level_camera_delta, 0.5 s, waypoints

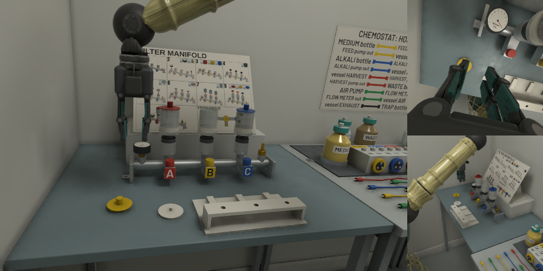R -150 182 590, 0 100 0, 98 0 21, 34. Camera 362, 2 29 96, 100 -8 0

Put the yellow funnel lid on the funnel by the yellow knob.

R476617452500500500500
